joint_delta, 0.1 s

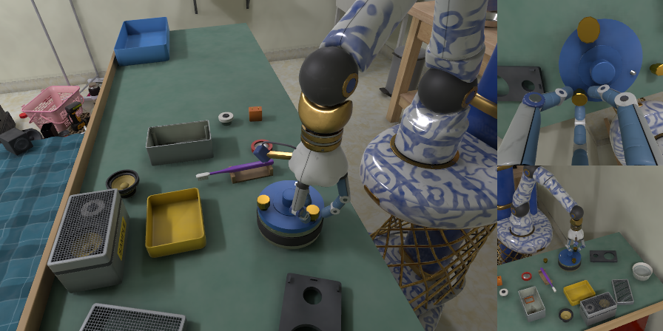R joints -12 16 7 107 -2 56 173, 457 134 970, 0 1 -100, -89 -46 0, 27, tips 0 -21 147, 19 11 147, -19 11 147. Torso joints 496. Base. Camera 684 469 1413, -24 -72 -65, -94 35 -4

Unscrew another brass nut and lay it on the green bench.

R501500501499500501492491t500506500i496498500m505497500 B500500500
